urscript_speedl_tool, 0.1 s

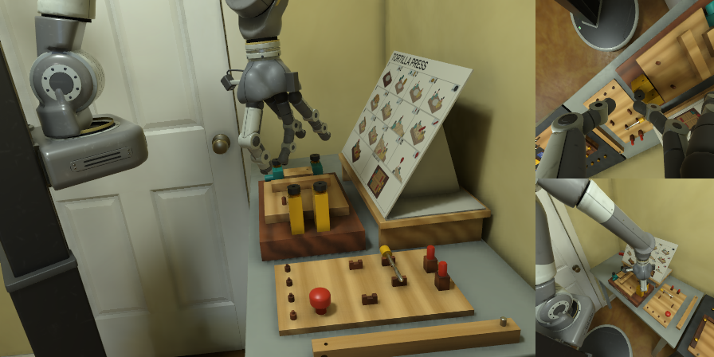R -14 242 727, 0 100 -3, 64 2 76, 29, tips 0 -28 176, 30 125 157, 0 25 178, -30 125 157. Base. Camera 461, -4 36 93, 99 11 0

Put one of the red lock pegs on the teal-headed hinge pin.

speedl(in_tool([-0.254, -0.072, -0.023, -0.07, 0.04, 0.60]), a=5)
rq_move(206)
set_thumb([0.000, 0.000, 0.000])
set_index([0.000, 0.000, 0.000])
set_middle([0.000, 0.000, 0.000])
set_ring([0.000, 0.000, 0.000])
set_base([0.000, 0.000, 0.00])
